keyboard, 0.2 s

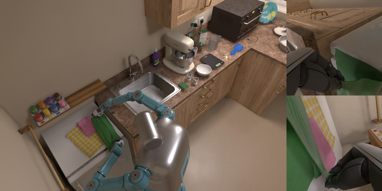R -526 1489 1087, -44 85 29, -76 -19 -62, 0, tips 13 38 126, 19 51 125, 5 48 125. L -329 1482 809, -69 50 52, -72 -38 -58, 0, tips 14 -45 124, 25 -50 126, 4 -51 126. Base. Camera 2399, -5 75 66, 100 6 0

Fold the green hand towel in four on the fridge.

R> d10 f9 w8 L> d11 f10 w9 k3 j4
